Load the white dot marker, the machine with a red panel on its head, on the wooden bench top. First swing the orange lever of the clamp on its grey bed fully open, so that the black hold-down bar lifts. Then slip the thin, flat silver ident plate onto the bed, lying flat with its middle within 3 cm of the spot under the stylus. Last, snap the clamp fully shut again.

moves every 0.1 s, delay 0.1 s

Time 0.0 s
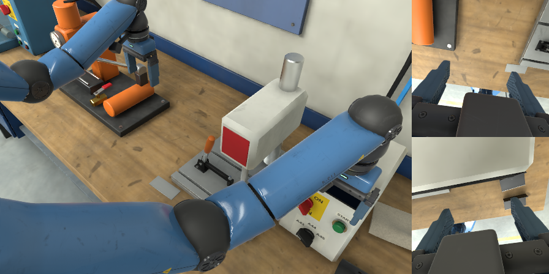C544 R564631341500600500574500433094e496597305 L451631454500600500574500433094e400597397

hold
R503494492501502497500 L503499497500503499500
R509485480503504493500 L509498493500508498494
R515477469504506490500 L514497488500513497500
R519472461505508488500 L517496486500516496491
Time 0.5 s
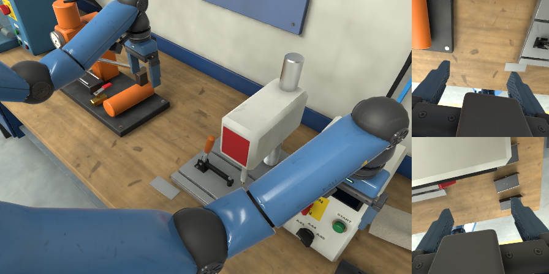C544 R567627335507600503571497430094e496599302 L454631452502600500569498427089e400597396

R519472460505508487500 L518496485500517496500
R517473464505507488500 L518496485500517496497
R514478471504506490500 L518496486501516495500
R512482477503505492500 L518497486500517495496
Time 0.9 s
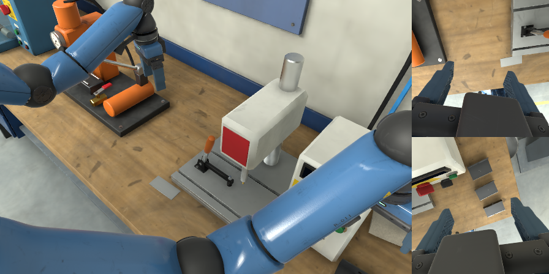C544 R575615319526596509562491422094e496603293 L462629445508600499547495412082e403597394

R507488485501504494500 L518497486500517496500
R503495494 L518496485500517496497
R500499499500500500500 L518496485500517496500
L518496486500517496497
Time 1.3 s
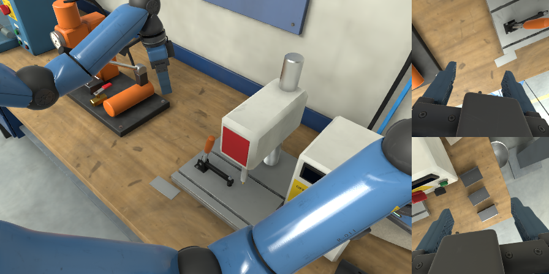C544 R577611314533594510558488419094e497603289 L471628438515599496519493402075e406596391

L518496485500517495500
R500500500 L518496484500517495496
L518496485500516496500
L518496485500516496497
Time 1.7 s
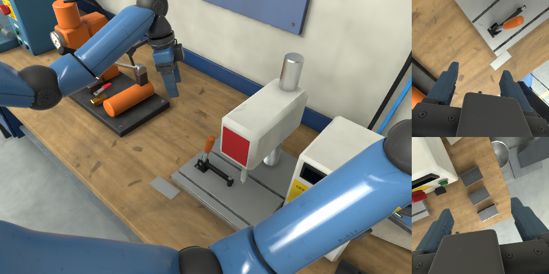C544 R577611313533594510558488419094e497603289 L479626432519598492493493401068e409595389

L518496485500517495500
L517496485500517496497
L518496485500517496500
L518496485500517495496
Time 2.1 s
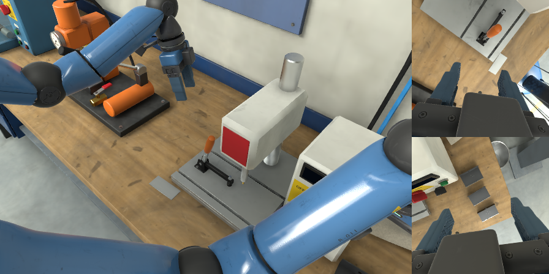C544 R577611314533594510558488419094e497603289 L488625425523596486466494406062e413591388

L517496484500517495500
L517495485500516496500
L516496486500515496500
L514497487500514496496
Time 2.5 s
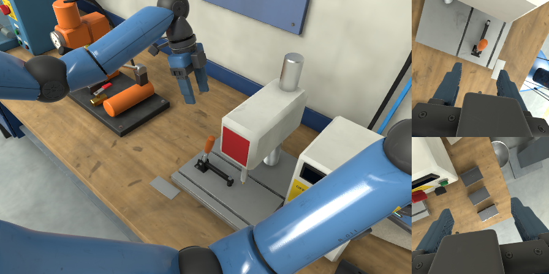C544 R577611313533594510558488419094e497603289 L495623419525595480444497417058e417587387

L512498489500512497500
L509497491500510498500
L506497494500506498500
L502499498
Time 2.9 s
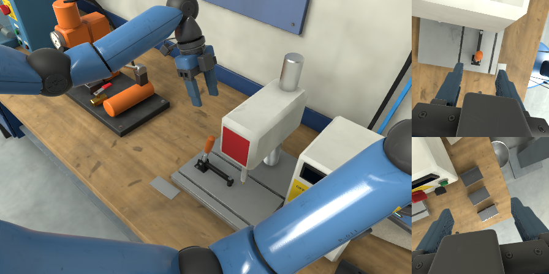C544 R578611314533594510558488419094e497603289 L500622415525594477432499426054e419583386

hold
L499500500500500500500
hold
R500502500 L500502500
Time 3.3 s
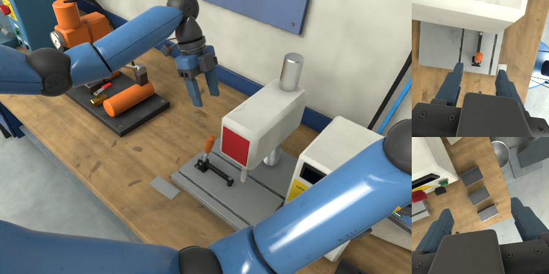C544 R577611314533594510558488419094e497603289 L500622415525594476432500427054e419583386

R500508500e500509500 L500508500e500508500
R500516499e500518500 L500516500e500518500
R500523500e499523500 L500522500e500523500
R500526500e498524499 L500526500e499523499
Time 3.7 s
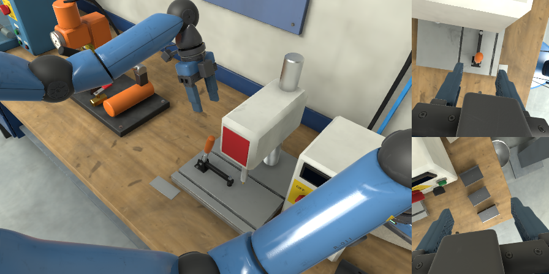C544 R577618313533594510558488419094e497610289 L500629415525594477432500427054e419590386

R500524500e498523499 L500525500e499522499
R499521500e499521500 L500521500e500521500
R499519500e500521500 L499519500e500520500
R499519499e500521500 L499519500e500521500
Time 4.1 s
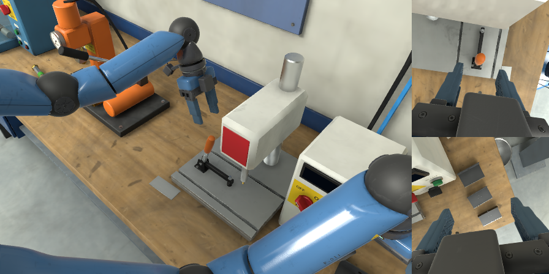C544 R577628314533594510558488419094e496620289 L500639415525594476432500427054e419599386

R500517500e501520500 L500517500e500521500
R500511500e502515501 L500511500e501516500
R500504500
hold
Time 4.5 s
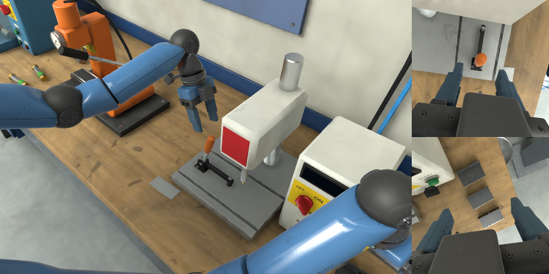C544 R577633314533594510558488419094e497626289 L500645415525594476432500427054e419606386

hold
hold
hold
L504515495
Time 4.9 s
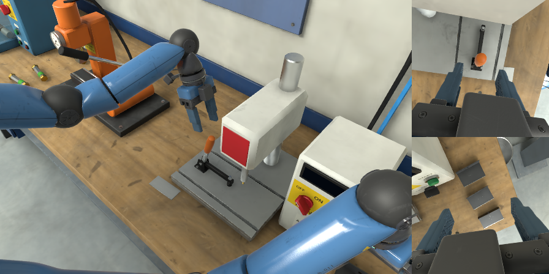C544 R577633313533594510558488419094e497626289 L500644415525594477432500427054e419606386

L508529491500499500500
L508531491
L506525493501499500463
L503516495
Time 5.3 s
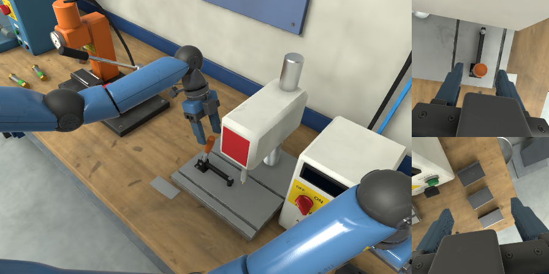C544 R578633313533594510558488419094e497626289 L503655412525594477432500426054e420607384

L502508498
hold
L499500501
L492498506499500499500
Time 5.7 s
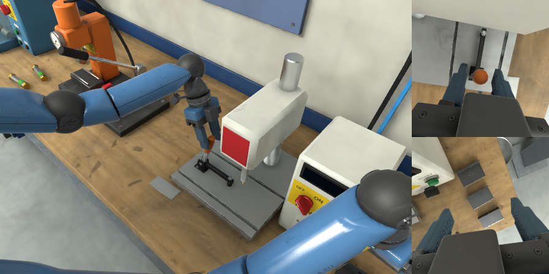C544 R577633313533594510558488419094e497626289 L504659411525594477433500426027e420607383

L485497513498500497500
L475498522497500497500
L467502530496500496500
R496497503 L465509532496500495500
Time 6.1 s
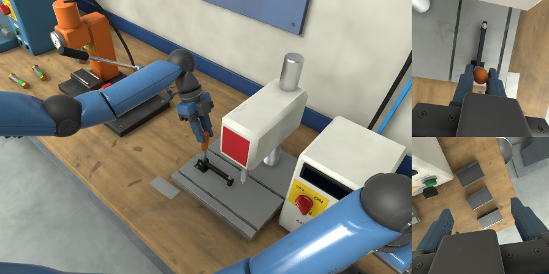C544 R578634313532594510558489419094e497626289 L496658418531591473433501426024e413614388

L467516530496500496490
L472522526497501497500
L477526522496501497500
R501501498 L481528518497500496500
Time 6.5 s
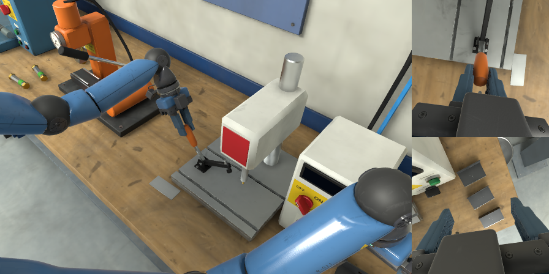C544 R577633314533594510558488419094e497626289 L483666430537586467433501426024e404618394

L485529515497500497500
L489525510497500499500
L494519506498500500500
R501500501 L497510503
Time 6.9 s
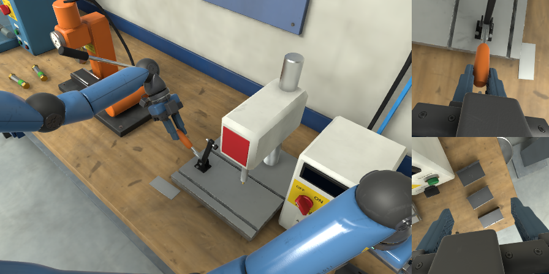C544 R577633314533594510558488419094e497626289 L478676434542583463433501426024e400619397

hold
hold
L499505501
R500500502
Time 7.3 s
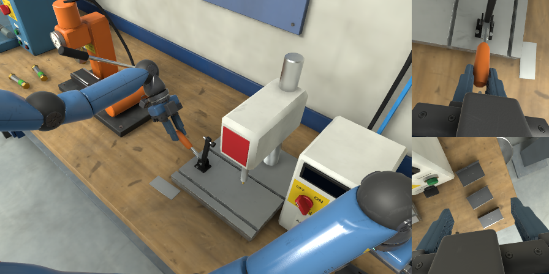C544 R577633313533594510558488419094e497626289 L478676434542583463433501426024e400618397

hold
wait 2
L500504501500500501530
L500503501
L500502500501500502500
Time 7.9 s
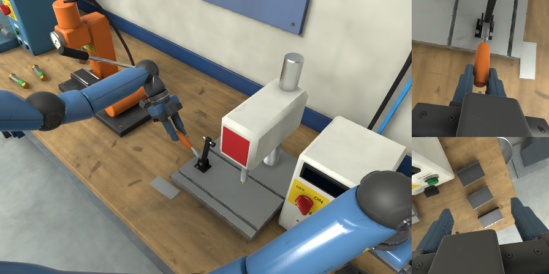C544 R577633313533594510558488419094e497626289 L478676434542583463433501426024e401618397

L500499501
L497492503
L493482506500500500512
L488472506
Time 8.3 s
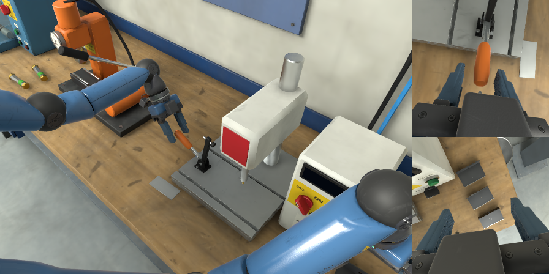C544 R578633314533594510558488419094e497626289 L477674435541584463433500426054e400619397

L486465502500499500503
L487469486500498500500
L487479469500497500500
L485500460
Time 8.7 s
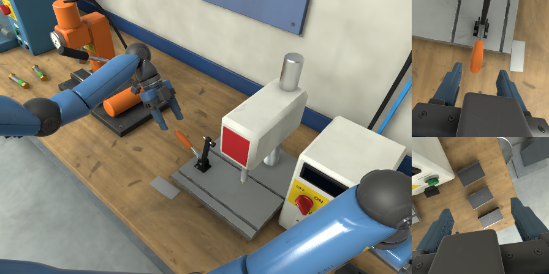C544 R577633313533594510558488419094e497626289 L472661434542584465434501425057e396624395

L485520460499498501504
L485532463499498500500
L485536468499499500500
L486536473499499500500
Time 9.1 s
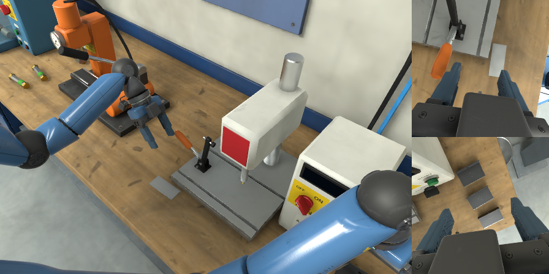C544 R578633313533594510558488419094e497626289 L465670415543584466437501422061e386642378

L488533477500499500500
L491527481
L493521486
L496512492500499500500
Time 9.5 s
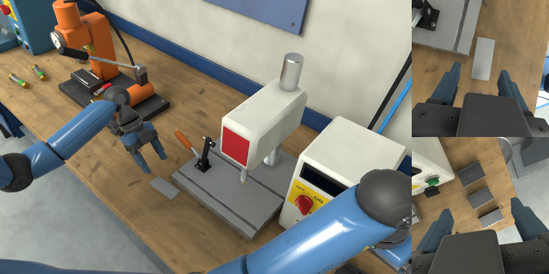C544 R577633313533594510558488419094e497626289 L461683406543584467438500421061e379648370

R500500500
hold
hold
hold
L504512499500501500500
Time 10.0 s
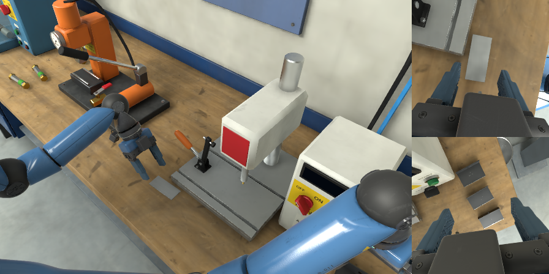C544 R577633313533594510558488419094e497626289 L460685405543584467439500421061e378649369

L507524497
L506525497
L504520499
L502515500500500500500
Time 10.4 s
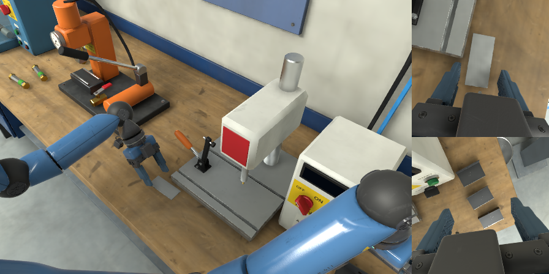C544 R577633313533594510558488419094e497626289 L462693404543584467438500421061e379648369

L500511500
hold
L499502499
hold
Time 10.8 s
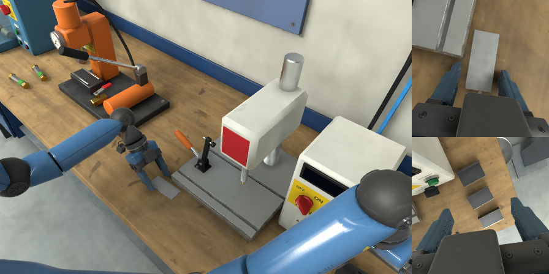C544 R577633313533594510558488419094e497626289 L463697404543584467438500421061e380648369

hold
L499502499500500500469
hold
hold
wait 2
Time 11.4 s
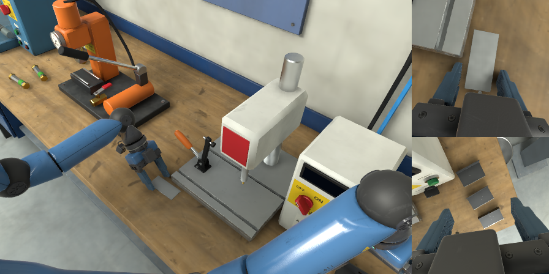C544 R577633313533594510558488419094e497626289 L463697404543584466438500421044e379648369

L501502501
L501495501
L500484501
L500474500
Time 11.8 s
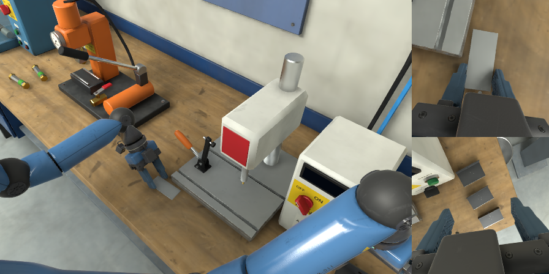C544 R578633314533594510558488419094e497626289 L463696404543584466438500421043e379648369

L500471499
L500478499
L500490499
L500498500
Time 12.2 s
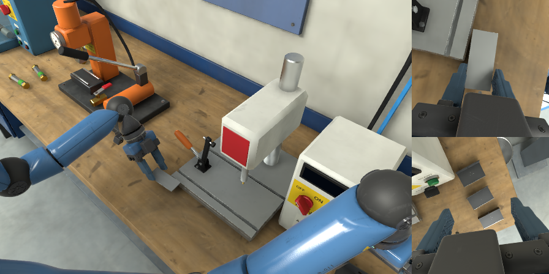C544 R577633313533594510558488419094e497626289 L463686404543584467438500421043e380648369

hold
hold
L508498487500497500500
L517496473500493500500
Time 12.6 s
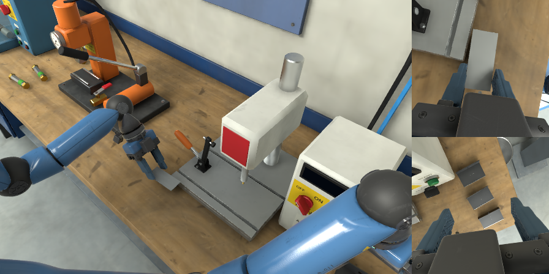C544 R577633314533594510558488419094e497626289 L463686403543584467439500421043e380648368

L527496467500489500500
L534497468500487500500
L541498472500486500500
L545499478500484499500
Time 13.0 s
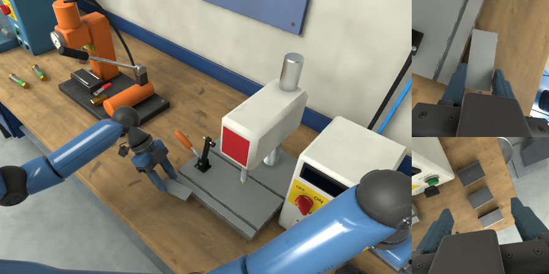C544 R577633313533594510558488419094e497626289 L474684391547584473451500413043e382649363

L547501485500484499500
L549502490500483500500
L549502498500482500500
L546503505500483499500
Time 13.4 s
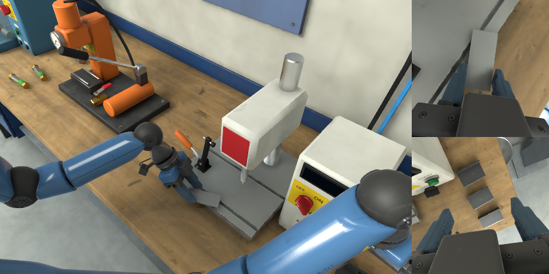C544 R577633314533594510558488419094e497626289 L496685384552584486474500404043e392645360

L538504512500484499500
L530504518501486500500
L521505519501489500500
L515506515500493499500
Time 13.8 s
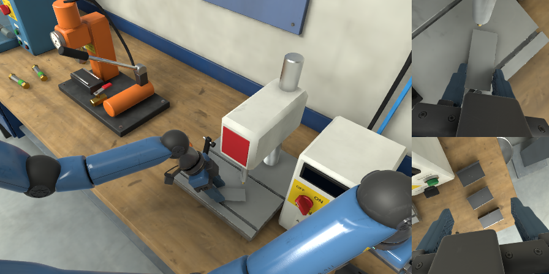C544 R578633313533594510558488419094e497626289 L513687388554584498497500400043e406636362

L511507510500496499500
L508506505
L505503502
L501502500
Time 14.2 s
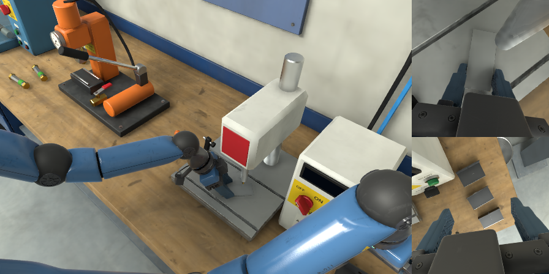C544 R577633313533594510558488419094e497626289 L519690393555584502505500400043e413629364

hold
hold
L500500500
hold
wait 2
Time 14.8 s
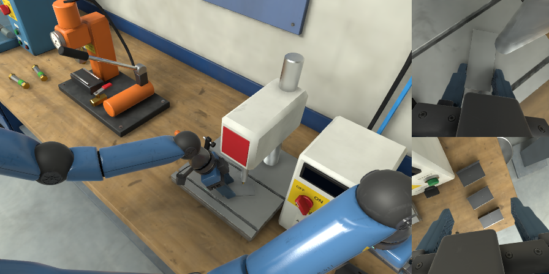C544 R577633313533594510558488419094e497626289 L519690393555584502504500400043e413629364

L500500500500500500515
hold
hold
hold
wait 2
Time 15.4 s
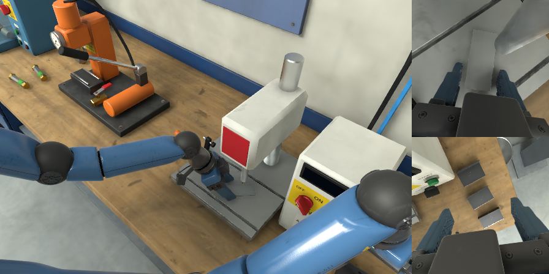C544 R577633313533594510558488419094e497626289 L519690393555584502505500400058e413629364

L494498500
L481493499500502501500
L467487498500505501500
L457483497500510500500
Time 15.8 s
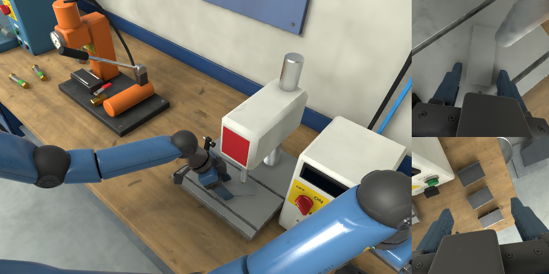C544 R578634313532594510558488419094e497626289 L514688392554584501502500400058e405636363

L454480501500515500500
L458477511500517500500
L465475521500517500500
L471474530499516500500
